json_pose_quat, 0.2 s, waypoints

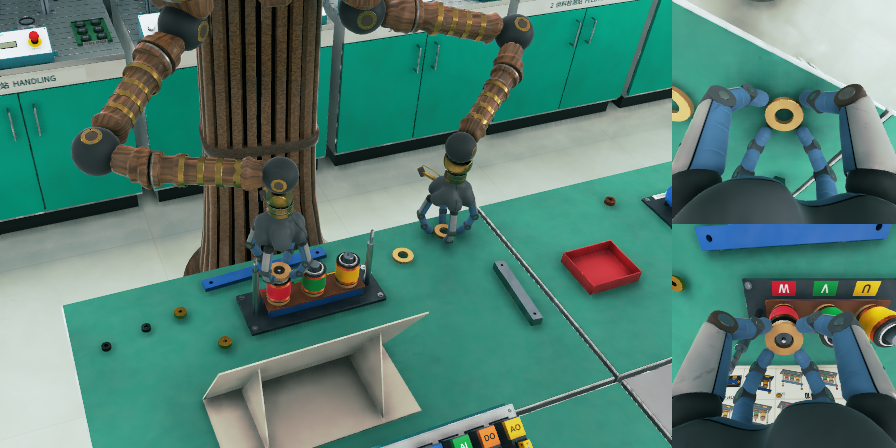R 617 -119 149, 0 0 -100, 64 77 0, 54, tips 0 -37 178, 37 0 178, 0 37 178, -36 -1 178. L 443 415 18, 0 0 -100, -97 25 0, 67, tips 0 43 179, 43 0 179, 0 -43 179, -43 0 179. Base. Camera 1941 -466 1478, -71 26 -65, 30 95 6
{"right": {"position": [0.617, -0.119, 0.149], "rotation": [0.001, -0.339, -0.941, 0.000], "gripper": 0.054, "thumb": [0.000, -0.037, 0.178], "index": [0.037, 0.000, 0.178], "middle": [0.000, 0.037, 0.178], "ring": [-0.036, -0.001, 0.178]}, "left": {"position": [0.443, 0.415, 0.018], "rotation": [0.000, 0.611, -0.792, 0.002], "gripper": 0.067, "thumb": [0.000, 0.043, 0.179], "index": [0.043, 0.000, 0.179], "middle": [0.000, -0.043, 0.179], "ring": [-0.043, 0.000, 0.179]}, "base": [0.000, 0.000, 0.000]}

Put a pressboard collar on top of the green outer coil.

{"right": {"position": [0.616, -0.120, 0.142], "rotation": [0.000, -0.340, -0.941, 0.000], "gripper": 0.039, "thumb": [0.000, -0.035, 0.178], "index": [0.033, 0.000, 0.177], "middle": [0.000, 0.033, 0.177], "ring": [-0.033, 0.000, 0.177]}, "left": {"position": [0.443, 0.415, 0.014], "rotation": [-0.001, 0.611, -0.791, 0.002], "gripper": 0.057, "thumb": [0.000, 0.038, 0.179], "index": [0.039, 0.000, 0.179], "middle": [0.000, -0.039, 0.179], "ring": [-0.039, 0.000, 0.179]}}
